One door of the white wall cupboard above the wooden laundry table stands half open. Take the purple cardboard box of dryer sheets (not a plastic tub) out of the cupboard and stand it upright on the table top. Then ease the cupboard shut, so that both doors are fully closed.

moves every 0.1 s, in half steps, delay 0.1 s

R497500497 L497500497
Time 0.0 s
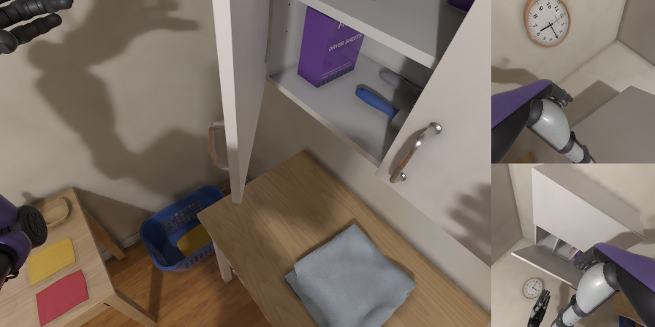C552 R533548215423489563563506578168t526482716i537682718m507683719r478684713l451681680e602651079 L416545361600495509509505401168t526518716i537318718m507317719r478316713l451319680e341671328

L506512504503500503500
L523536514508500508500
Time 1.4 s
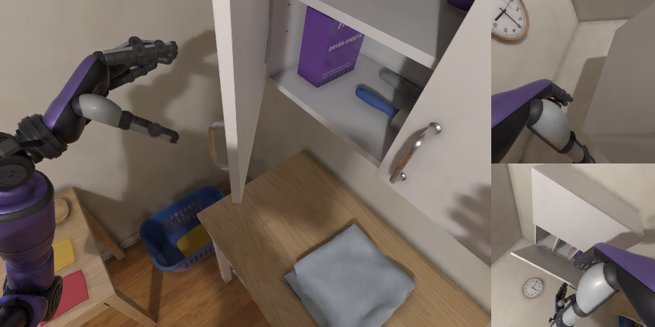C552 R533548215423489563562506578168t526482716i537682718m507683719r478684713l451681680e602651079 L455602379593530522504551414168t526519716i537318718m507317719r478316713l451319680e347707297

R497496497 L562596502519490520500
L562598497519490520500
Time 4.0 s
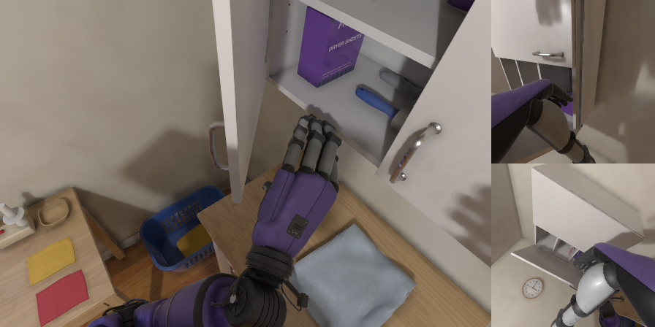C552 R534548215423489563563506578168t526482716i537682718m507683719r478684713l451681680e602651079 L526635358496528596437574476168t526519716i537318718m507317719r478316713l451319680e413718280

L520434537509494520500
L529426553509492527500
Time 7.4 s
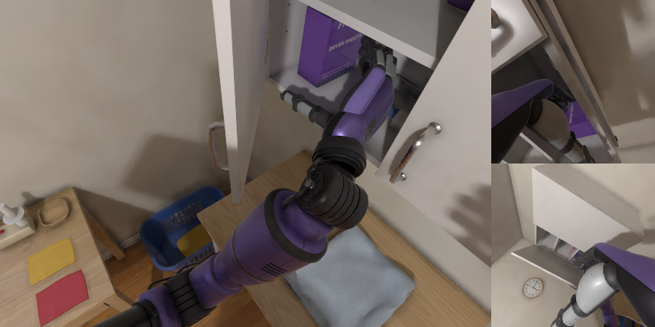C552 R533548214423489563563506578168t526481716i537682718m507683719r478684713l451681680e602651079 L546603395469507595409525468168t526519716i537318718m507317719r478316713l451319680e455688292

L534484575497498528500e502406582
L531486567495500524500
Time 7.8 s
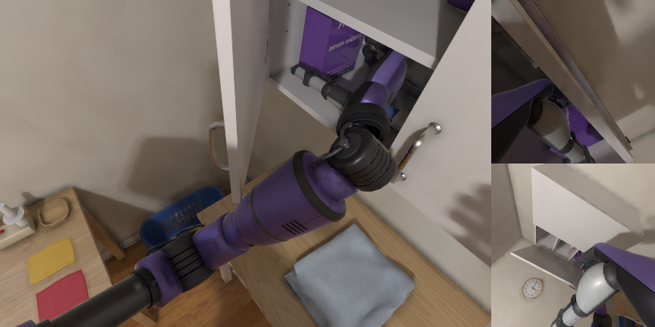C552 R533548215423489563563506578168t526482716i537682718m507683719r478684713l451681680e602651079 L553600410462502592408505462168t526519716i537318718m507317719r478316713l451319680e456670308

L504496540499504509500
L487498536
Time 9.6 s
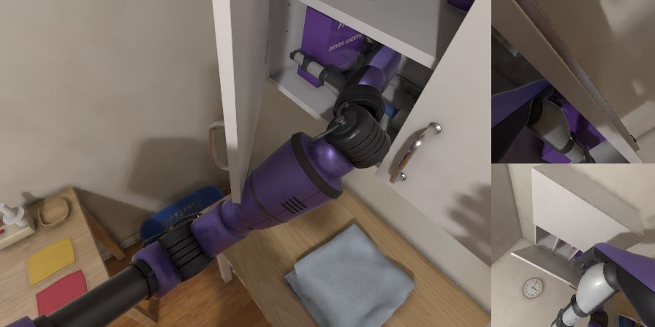C552 R533548215423489563563506578168t526482716i537682718m507683719r478684713l451681680e602651079 L553599419463500593407500463168t526519716i537317718m507317719r478316713l451319680e455665312

R497516497e498526496 L497496497e520496500
R499522498e499532498 Le522498499
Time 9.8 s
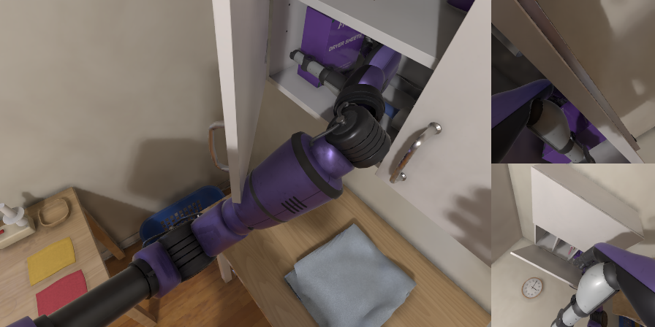C552 R533550215423489563562506578168t526481716i537682718m507683719r478684713l451681680e602652078 L553599419463500593407500463168t526519716i537317718m507317719r478316713l451319680e456665312

R499524498e497538499 Le522500501
R497530497e497542499 Le524502501
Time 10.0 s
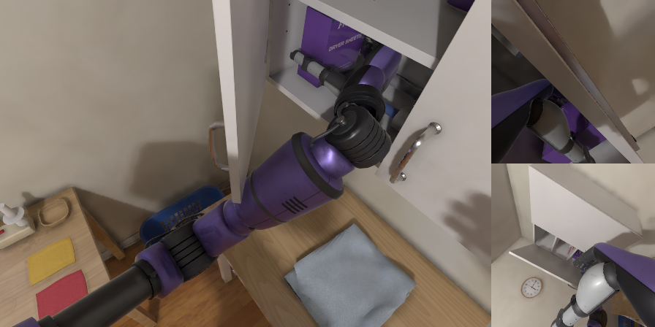C552 R534552215423489563563506578168t526481716i537682718m507683719r478684713l451681680e602654078 L553599419463500593407500463168t526519716i537317718m507317719r478316713l451319680e457666313

R495534498e497546499 Le524502501
R497536497e497548499 Le522502501
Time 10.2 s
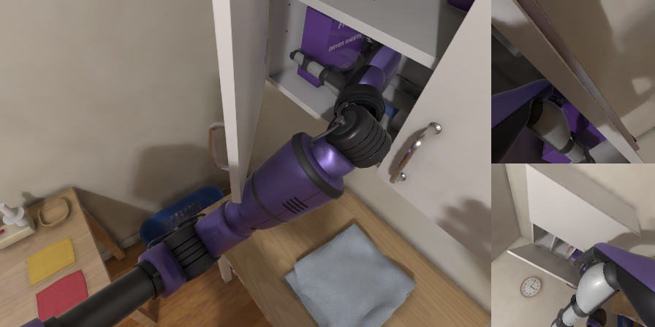C552 R533557215423489563562506578168t526481716i537682718m507683719r478684713l451681680e602657077 L553599419463500593407500463168t526519716i537317718m507317719r478316713l451319680e458668313

R497538497e497550499 Le522504501
R495538498e498550501 Le524504501
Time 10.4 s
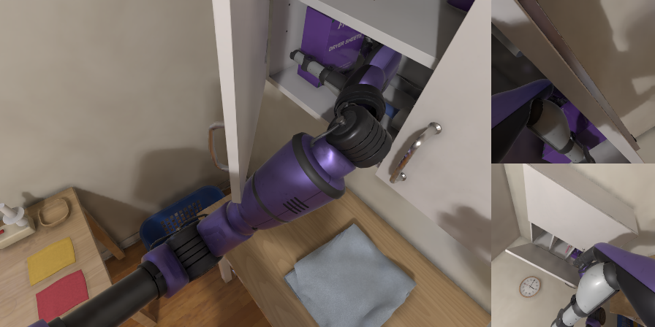C552 R534560215423489563563506578168t526481716i537682718m507683719r478684713l451681680e602661076 L553599419463500593407500463168t526519716i537317718m507317719r478316713l451319680e459669314

R495538498e499548503 Le522506499
R497536499e499548503 Le522504499
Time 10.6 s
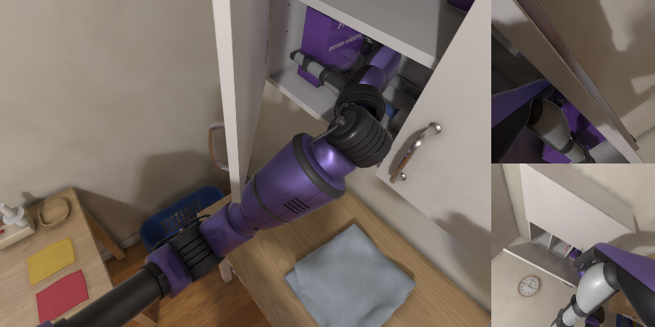C552 R533565215423489563563506578168t526481716i537682718m507683719r478684713l451681680e603666076 L553599419463500593407499463168t526519716i537317718m507317719r478316713l451319680e461670314

R497532497e500546504 Le522506499
R495528498e500540504 Le520504500
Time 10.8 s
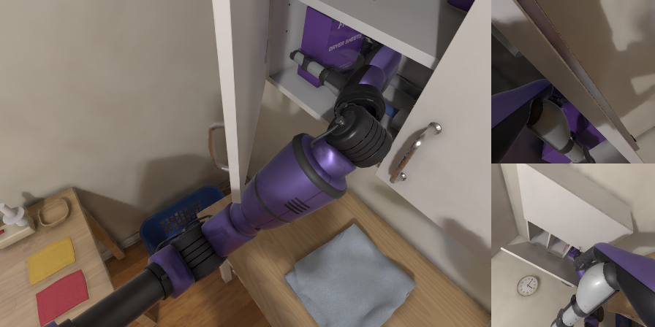C552 R534570215423489563563506578168t526482716i537682718m507683719r478684713l451681680e603670076 L553599419463500593407499463168t526519716i537317718m507317719r478316713l451319680e462672315

R495522498e500534504 Le517502499
R495516498e499530503 L495498498e514500498
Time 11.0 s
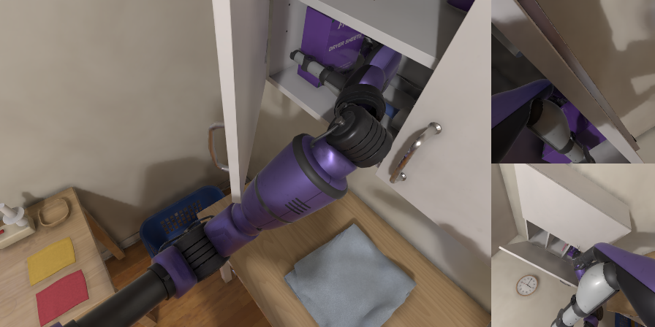C552 R533573215423488563563506578168t526481716i537682718m507683719r478684713l451681680e603673076 L553599419463500593407499463168t526519716i537317718m507317719r478316713l451319680e463673315

R497512497e497524499
R497506497
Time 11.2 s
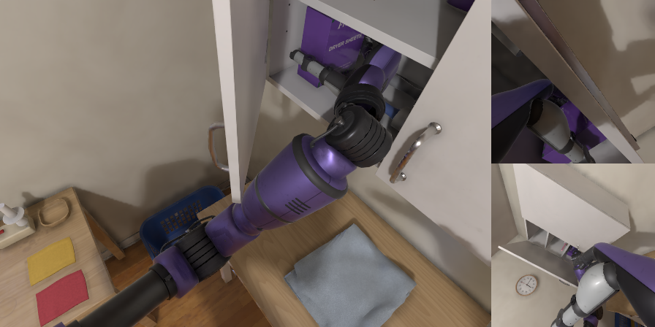C552 R533575215423488563562506578168t526481716i537682718m507683719r478684713l451681680e604675076 L552599419463500593407500463168t526519716i537317718m507317719r478316713l451319680e464674315

hold
hold
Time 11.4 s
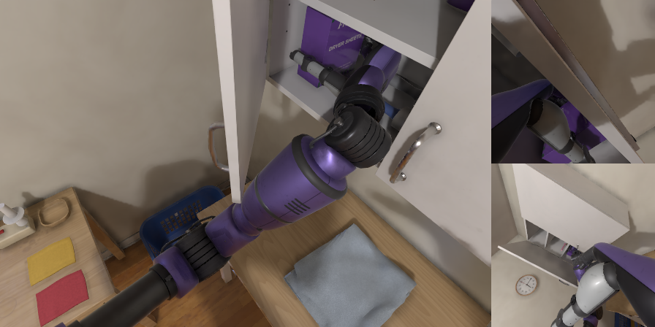C552 R534575215423488563562506578168t526481716i537682718m507683719r478684713l451681680e604676075 L553599419463500593407500463168t526519716i537317718m507317719r478316713l451319680e464675315

hold
hold
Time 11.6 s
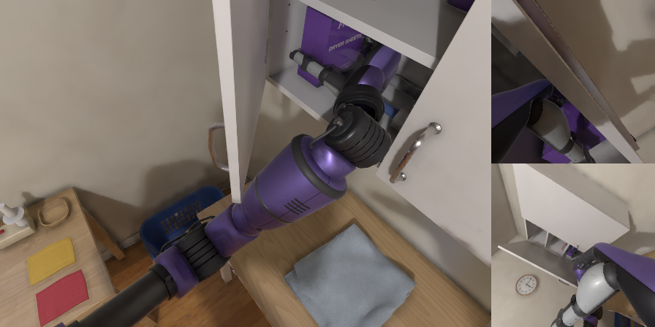C552 R533575215423489563562506578168t526481716i537682718m507683719r478684713l451681680e604676075 L552599419463500593407500463168t526519716i537317718m507317719r478316713l451319680e464675315

Lt500495501m500505500r500505500l500503502
Lt500489501m500512500r500512500l500509505
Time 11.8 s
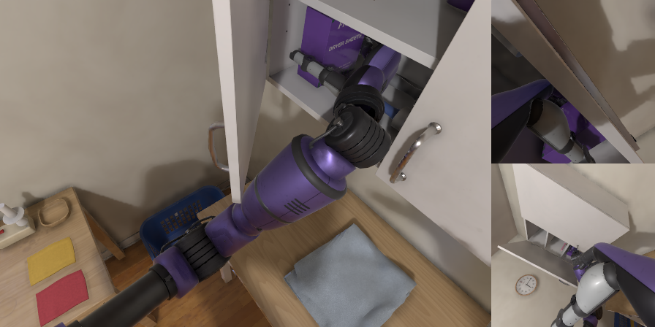C552 R533575215423489563562506578168t526481716i537682718m507683719r478684713l451681680e604676075 L553599419463500593407500463168t526518716i537317718m507317719r478316713l451319680e464675315

Lt500488501m500512500r500512500
Lt500487500m500512500r500512500l501508504
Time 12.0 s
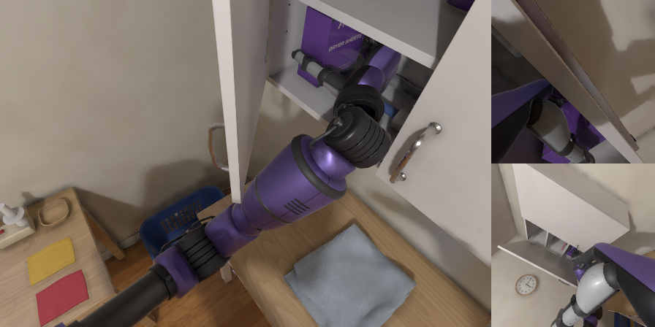C552 R533575215423489563562506578168t526481716i537682718m507683719r478684713l451681680e604676075 L552599419463500593407500463162t527510718i537317718m507326719r478325713l451325683e464675315

Lt500488500m500500501r500499500l501509504
Lt500488500m500498500r500498500l501510504
